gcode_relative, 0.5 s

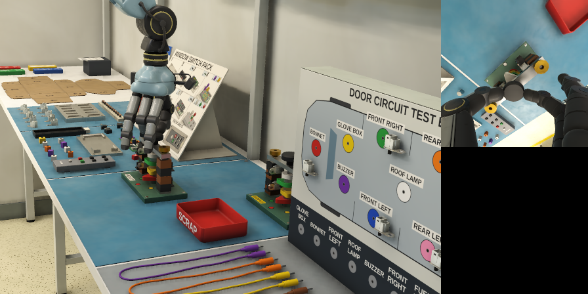R 655 93 140, -1 -1 -100, -80 -60 1, 34, tips 0 -31 159, 30 95 176, 0 26 161, -30 95 176. Base. Camera -37 -1268 564, 52 80 -28, 84 -54 4

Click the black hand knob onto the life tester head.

G91 G1 X0.0 Y0.0 Z0.0 A0.0 B0.0 C0.0 S44.4
M100 (thumb) 0.0 -9.9 1.9
M100 (index) 0.0 16.0 -8.5
M100 (middle) 0.0 14.3 2.1
M100 (ring) 0.0 15.4 -7.9
